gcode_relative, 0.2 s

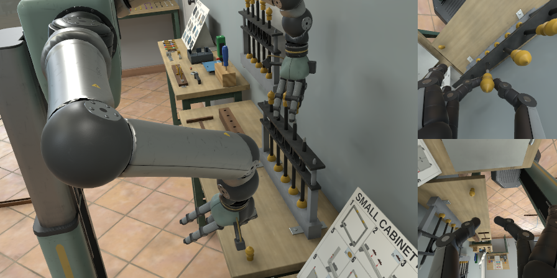R 319 -299 997, 1 51 -86, -100 1 -1, 24, tips 0 -22 145, 23 102 129, 0 20 147, -23 103 129. L 590 -22 1138, 0 0 -100, 71 71 0, 17, tips 0 18 145, 23 -78 145, 0 -17 146, -23 -78 145. Base. Camera 178 -1009 1618, 14 87 -48, 98 -20 -8

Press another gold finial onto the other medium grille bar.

T1 G91 G1 X0.0 Y0.0 Z0.0 A0.0 B0.0 C0.0 S24.2
T2 G91 G1 X-0.1 Y0.4 Z-0.3 A0.0 B0.0 C0.0 S2.6
